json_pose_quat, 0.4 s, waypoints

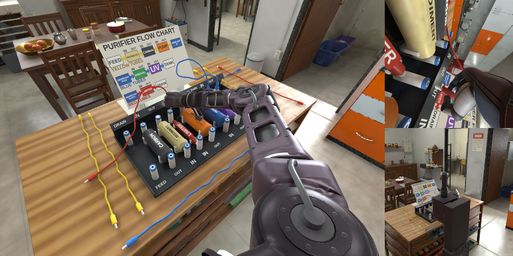R 669 -393 128, 85 -26 -46, 35 93 11, 3, tips 14 27 90, 16 48 91, 5 37 53, -9 36 47, -18 35 43. Base. Head -41 46. Camera 113 -56 616, 53 -45 -72, -65 -76 0
{"arm": {"position": [0.669, -0.393, 0.128], "rotation": [0.516, 0.181, 0.836, -0.046], "gripper": 0.003, "thumb": [0.014, 0.027, 0.090], "index": [0.016, 0.048, 0.091], "middle": [0.005, 0.037, 0.053], "ring": [-0.009, 0.036, 0.047], "little": [-0.018, 0.035, 0.043]}, "base": [0.000, 0.000, 0.000], "head": [-0.710, 0.798]}

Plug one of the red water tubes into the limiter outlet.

{"arm": {"position": [0.677, -0.396, 0.121], "rotation": [0.516, 0.184, 0.835, -0.048], "gripper": 0.000, "thumb": [0.019, 0.047, 0.078], "index": [0.020, 0.030, 0.079], "ring": [-0.009, 0.035, 0.047]}}
